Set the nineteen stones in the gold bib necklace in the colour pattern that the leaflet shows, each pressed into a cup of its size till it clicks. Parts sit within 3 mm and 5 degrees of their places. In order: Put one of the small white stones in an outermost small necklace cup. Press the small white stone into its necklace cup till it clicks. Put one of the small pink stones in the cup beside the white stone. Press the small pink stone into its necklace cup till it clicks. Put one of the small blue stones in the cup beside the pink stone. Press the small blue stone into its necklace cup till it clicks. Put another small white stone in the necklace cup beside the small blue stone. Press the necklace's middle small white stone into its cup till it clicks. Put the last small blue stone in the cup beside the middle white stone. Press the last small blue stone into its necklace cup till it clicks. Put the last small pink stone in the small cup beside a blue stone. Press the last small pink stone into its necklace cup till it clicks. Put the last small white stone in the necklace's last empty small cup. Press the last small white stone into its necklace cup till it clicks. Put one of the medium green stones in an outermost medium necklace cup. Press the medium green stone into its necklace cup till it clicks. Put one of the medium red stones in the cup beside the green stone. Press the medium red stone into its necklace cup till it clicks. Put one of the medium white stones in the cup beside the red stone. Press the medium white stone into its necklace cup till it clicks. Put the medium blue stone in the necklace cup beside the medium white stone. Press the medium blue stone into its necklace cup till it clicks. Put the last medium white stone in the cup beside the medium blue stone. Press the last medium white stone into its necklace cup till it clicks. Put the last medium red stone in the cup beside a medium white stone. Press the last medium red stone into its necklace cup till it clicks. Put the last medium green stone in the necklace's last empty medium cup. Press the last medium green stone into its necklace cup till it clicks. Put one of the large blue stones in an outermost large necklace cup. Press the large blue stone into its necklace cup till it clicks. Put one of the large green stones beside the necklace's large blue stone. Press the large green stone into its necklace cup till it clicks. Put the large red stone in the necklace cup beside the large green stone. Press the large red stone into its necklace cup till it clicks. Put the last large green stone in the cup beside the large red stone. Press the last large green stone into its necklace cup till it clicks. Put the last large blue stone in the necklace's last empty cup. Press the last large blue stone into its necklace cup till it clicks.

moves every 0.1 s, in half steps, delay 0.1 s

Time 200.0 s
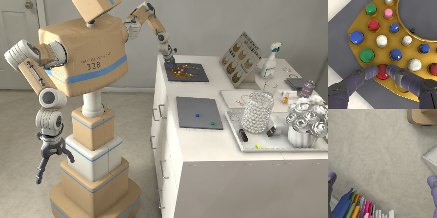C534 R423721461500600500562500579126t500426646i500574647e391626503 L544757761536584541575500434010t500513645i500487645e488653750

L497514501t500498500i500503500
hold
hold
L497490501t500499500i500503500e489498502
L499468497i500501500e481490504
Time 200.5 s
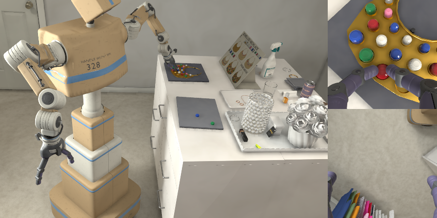C534 R423721461500600500562500579126t500426646i500574647e391627503 L544756761536584541575500434009t500513645i500487646e487653750

L512466479500506500500t500501500i500498500e494492501
L525476456500514500500t500508500i500491500e512496496
L540486430500522500500t500509501i500491501e534504492
L548492414500526500500t500508501i500492501e548514489
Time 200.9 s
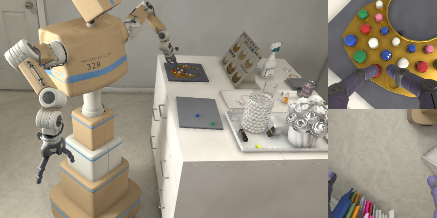C534 R423721462500600500562500579126t500426646i500574647e391627503 L548751754539584538570500429016t500517645i500484646e489652750

L551496409500528500500
L551496406500530500500
L550496408500530500500
L548498407498530499500
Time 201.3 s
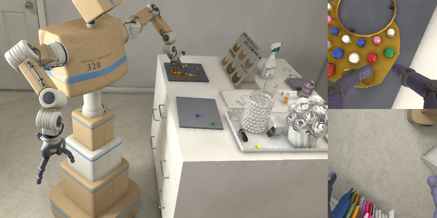C534 R423721462500600500562500579126t500426646i500574647e391627504 L560751735546584530554501416027t500522646i500478646e501655746

L546498406498530499500
L544498406500530500500
L544498406500530500500
L542496405498528499500
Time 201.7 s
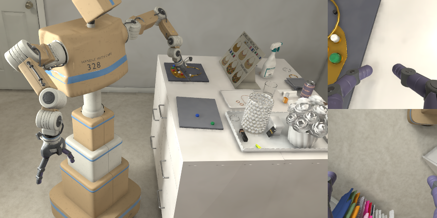C534 R423721461500600500562500579126t500426646i500574647e391627504 L572751712551584517531501405028t500522646i500478646e513659740

L539496403498528499500
L537496402500530500500
L534496403500528500500
L534496400498526499500
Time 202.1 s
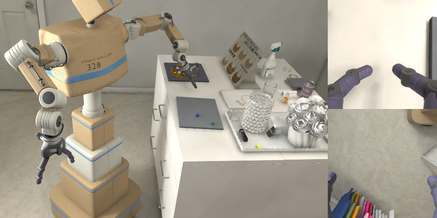C534 R423721461500600500562500579126t500426646i500574647e391626504 L579751693554584508513500401028t500522646i500478646e523663731

L530498402500526500500e549512441
L527498400500526500500e549506439
L526494397498526499500
L522496399498526499500
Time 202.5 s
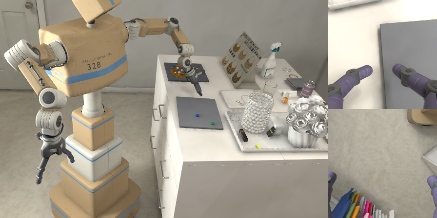C534 R423721461500600500562500579126t500426646i500574647e391626503 L586751671554584497494500400028t500522646i500478646e533665718

L520496398498526499500
L520496395500524500500
L518496399500522500500
L515496395498522499500
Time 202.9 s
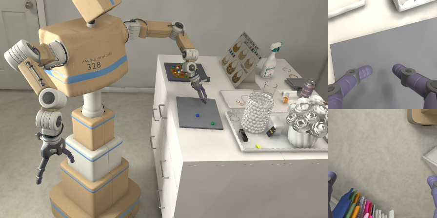C534 R423721461500600500562500579126t500426646i500574647e391626503 L592751646552584486474500403028t500522646i500478646e540667704

L513496395498522499500
L512498397498522499500
L512500397500520500500
L510502403500518500500
